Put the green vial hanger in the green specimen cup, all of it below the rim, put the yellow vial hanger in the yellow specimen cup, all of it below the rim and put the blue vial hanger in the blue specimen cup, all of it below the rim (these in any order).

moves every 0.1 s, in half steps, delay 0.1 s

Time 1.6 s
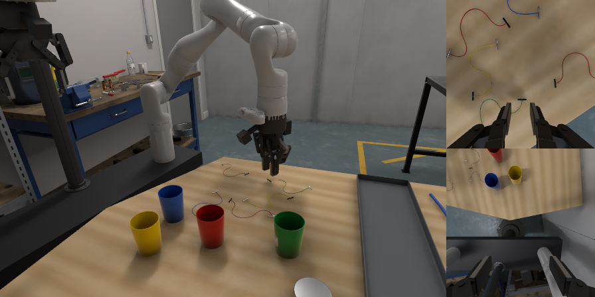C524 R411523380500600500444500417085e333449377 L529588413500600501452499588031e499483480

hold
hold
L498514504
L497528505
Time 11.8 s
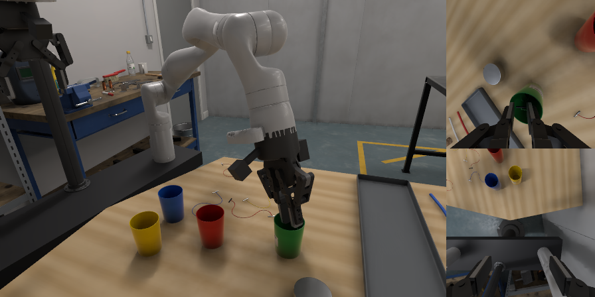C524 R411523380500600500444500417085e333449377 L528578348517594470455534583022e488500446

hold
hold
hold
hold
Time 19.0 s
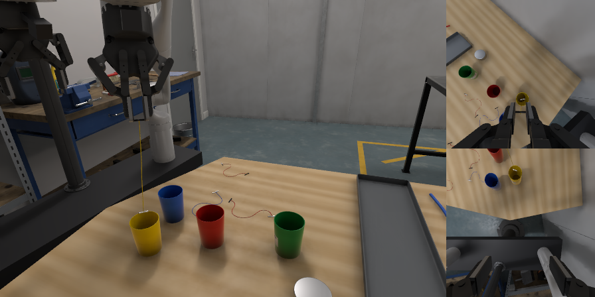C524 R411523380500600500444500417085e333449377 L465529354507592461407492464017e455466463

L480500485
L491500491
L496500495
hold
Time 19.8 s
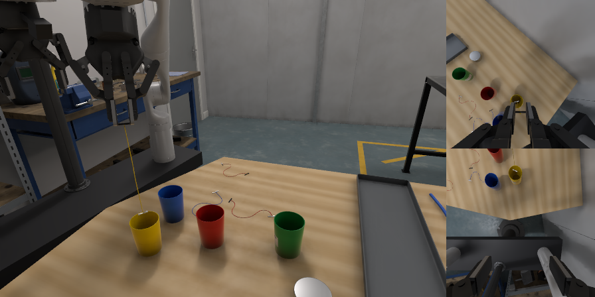C524 R411523380500600500444500417085e333449377 L461529351507592461407492464017e453468460

hold
hold
hold
hold
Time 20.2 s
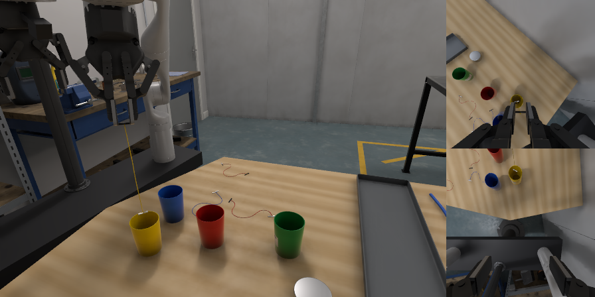C524 R411523380500600500444500417085e333449377 L461529351507592461407492464017e453467460

hold
hold
hold
hold
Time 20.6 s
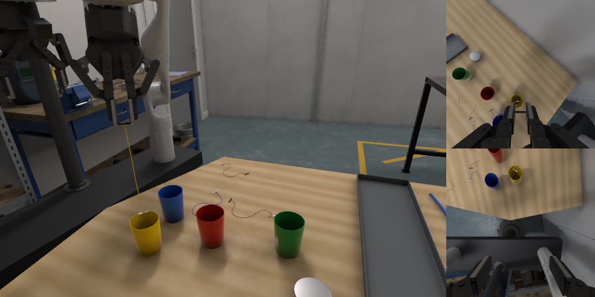C524 R411523380500600500444500417085e333449377 L461529351507592461407492464017e453467460

hold
hold
hold
hold
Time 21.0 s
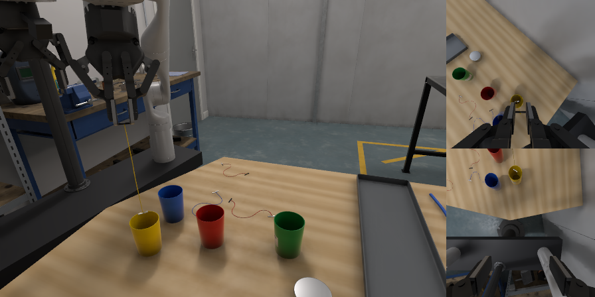C524 R411523380500600500444500417085e333449377 L461529351507592461407492464017e453467460

hold
L499508502502500501500
L499518502504500500500
L500536500508500502500e511514483
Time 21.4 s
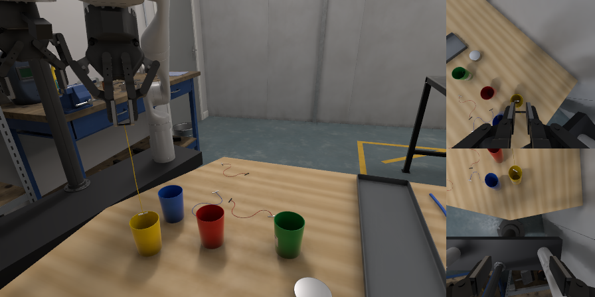C524 R411523380500600500444500417085e333449377 L461530351507592462407492464017e453468460

L501550498510500503500e514522473
L505562496513500502500
L503568490514500503500
L501572489514500503500
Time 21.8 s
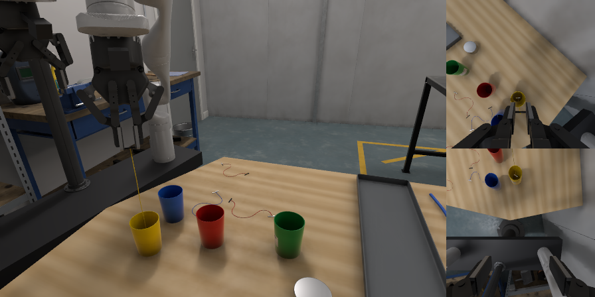C524 R411523380500600500444500417085e333449377 L461541351505595470407493463017e455472455

L503574490515500501500
L502570492514500503500
L502572496514500503500
L501572503513500502500
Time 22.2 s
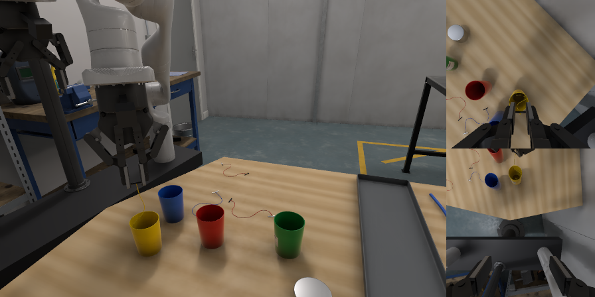C524 R411523380500600500444500417085e333449377 L462557349503598481407496462017e456481444

L495568504513500502500
L492560512514500503500
L494554517514500503500
L494542517513500502500
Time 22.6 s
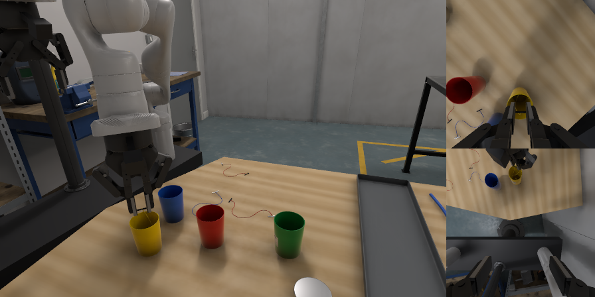C524 R411523380500600500444500417085e333449377 L461572351501600491407498462017e457489437

L495532513513500502500
L497522505511500501500
L501514503506500501500
L500506500
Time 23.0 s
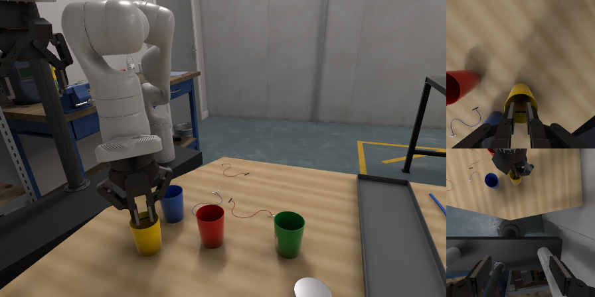C524 R411523380500600500444500417085e333449377 L460578353500600499408500462017e457495432

hold
hold
hold
L500498500500500500510
L500498500500500500505
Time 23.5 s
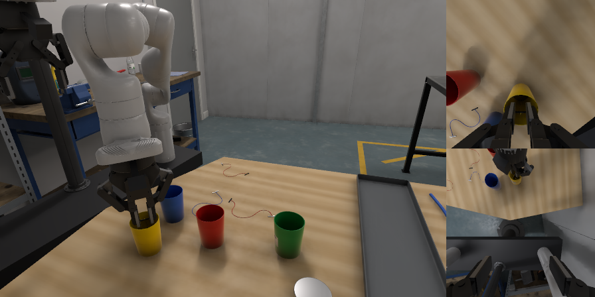C524 R411523380500600500444500417085e333449377 L460579353500600500407500462017e457496432

hold
hold
hold
hold
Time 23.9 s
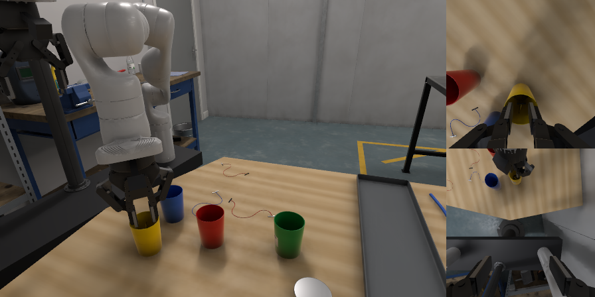C524 R411523380500600500444500417085e333449377 L460578353500600500407500462026e457496432

hold
hold
hold
hold
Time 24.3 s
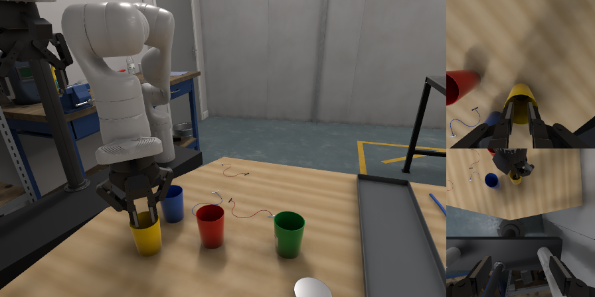C524 R411523380500600500444500417085e333449377 L460578353500600500407500462022e457496432

hold
hold
L500488500500496500500
L503474504498492499500
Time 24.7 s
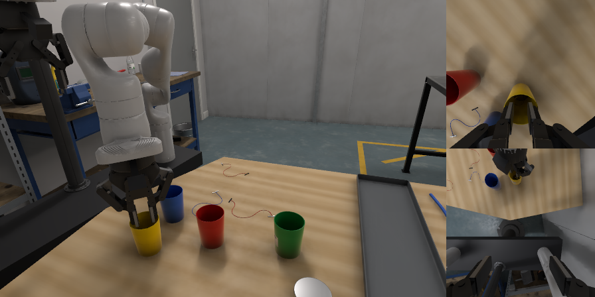C524 R411523380500600500444500417085e333449377 L460578353500600500408500462022e457496432

L517460515498486499500
L537460533500480500500
L560484549502476501500
L569508558501476503500
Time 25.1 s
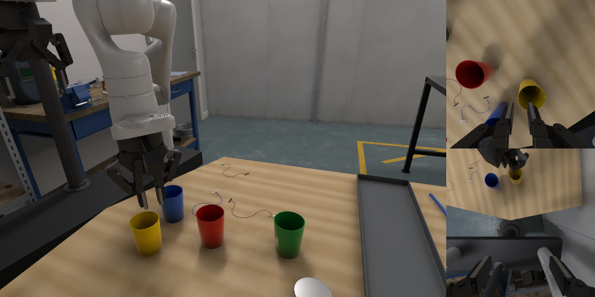C524 R411523380500600500444500417085e333449377 L466571358501600499413500451022e458491436

L569530562501474503500e548468551
L565540558500474500500e542474546
L549552545500478500500
L537556533500480500500
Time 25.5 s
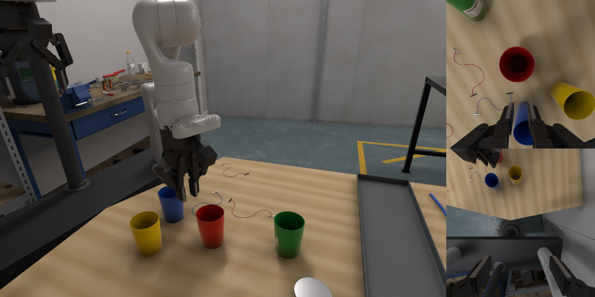C524 R411523379500600500444500417085e333449377 L480578370500600500424500435022e467484446

L521548520502484501500
L509532509502490501500
L502514501
hold
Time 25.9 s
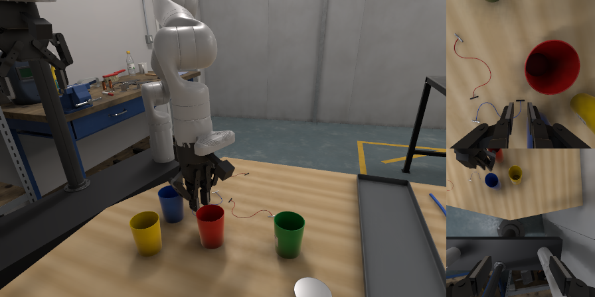C524 R411523380500600500444500417085e333449377 L484587374499600500431500427022e470484448

hold
L498500499
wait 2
L500514500500498500508
L500528500
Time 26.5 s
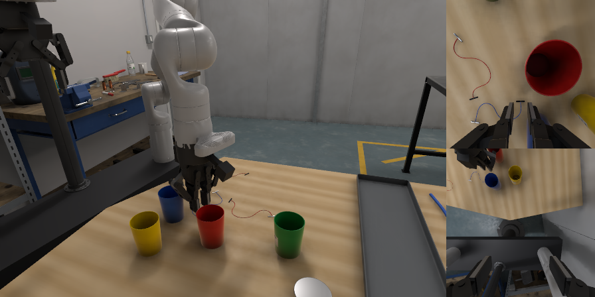C524 R411523380500600500444500417085e333449377 L484587374500600500431500427022e470484448

L499536502500498500500
L499530502
L500520500500498500500
L502514501500498500500
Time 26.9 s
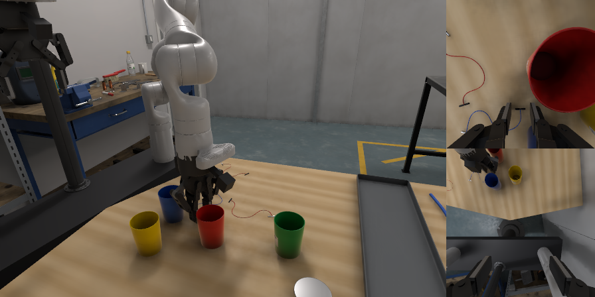C524 R411523380500600500444500417085e333449377 L484594374500600500432500426030e471486446

hold
L499504502
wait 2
L499504502500500500470
hold
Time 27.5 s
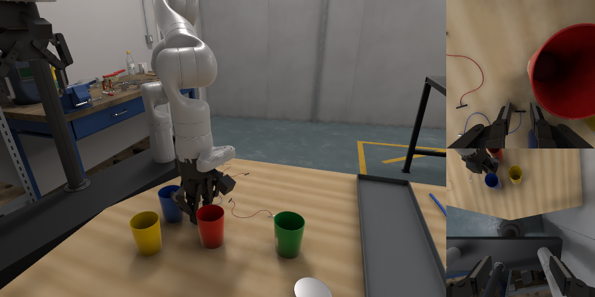C524 R411523380500600500444500417085e333449377 L484595374500600500433500426030e471486446

hold
hold
hold
hold
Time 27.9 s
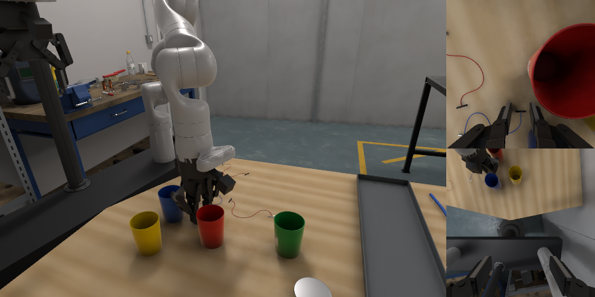C524 R411523380500600500444500417085e333449377 L484595374500600500433500426026e471486446

hold
L498506499
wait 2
L500494504
L503478513
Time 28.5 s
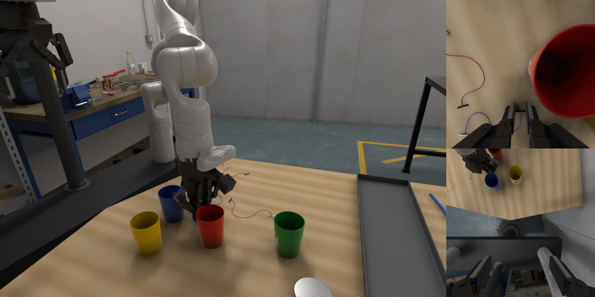C524 R411523380500600500444500417085e333449377 L484595374500600500433500426017e471486446

L510448528
L518424543
L525414560
L528410573498500499500
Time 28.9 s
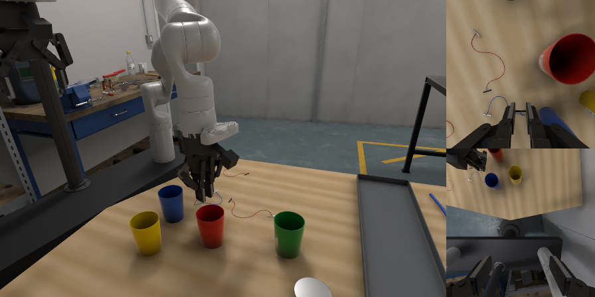C524 R411523380500600500444500417085e333449377 L487582382500600499433500426017e470479453

L526404572496500500500
L522404563496500500500
L517406545496500500500
L510406528494500499500
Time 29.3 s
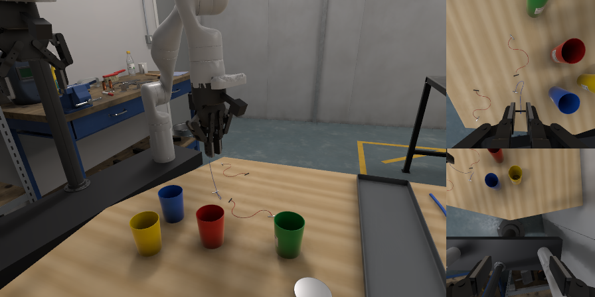C524 R411523380500600500444500417085e333449377 L492562396501600496433498426017e467466471

L502404510492500498500
L495406497492500498500
L489410487495500497500
L482418482495500497500
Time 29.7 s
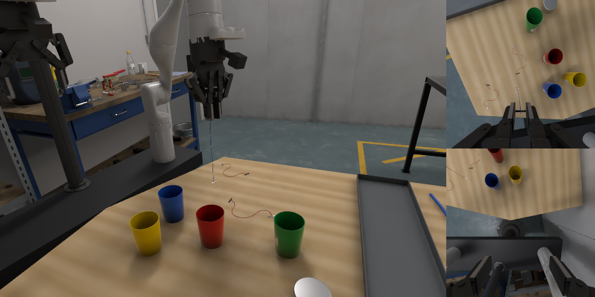C524 R411523380500600500444500417085e333449377 L493541398503599489433494426017e463461480

L473438473495500497500
L469462468496500500500
L461486458497500501500
L457496453e498512470
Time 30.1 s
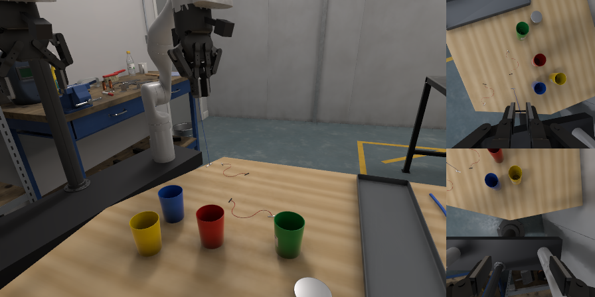C524 R411523380500600500444500417085e333449377 L487529392504599485433492426017e460460479

L451500450e496514464
L452500453e491514461
L458502456e490514463
L466502462e490514468
